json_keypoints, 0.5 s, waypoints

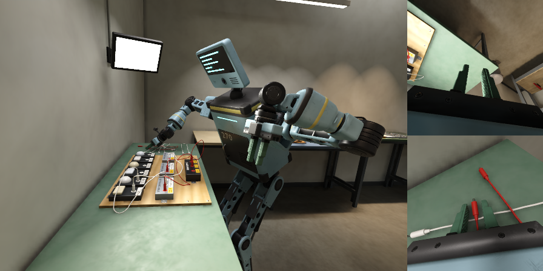R 399 -657 3, 57 -53 -63, -68 -74 0, 27. L 367 419 243, 20 1 -98, -3 100 0, 27. Base. Camera 826 845 443, -51 -83 -21, -86 52 5
{"right": {"points": [331.0, -593.4, 78.8, 415.4, -639.4, 3.3, 383.5, -674.1, 3.4]}, "left": {"points": [342.3, 418.3, 360.9, 366.3, 442.3, 243.4, 367.5, 395.7, 243.4]}, "base": [0.0, 0.0, 0.000]}

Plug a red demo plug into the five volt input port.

{"right": {"points": [331.7, -591.9, 77.1, 406.0, -648.0, 0.7, 392.3, -662.7, 0.8]}, "left": {"points": [343.1, 417.3, 360.8, 367.0, 441.3, 243.4, 368.3, 394.8, 243.3]}, "base": [0.3, -0.7, 0.001]}
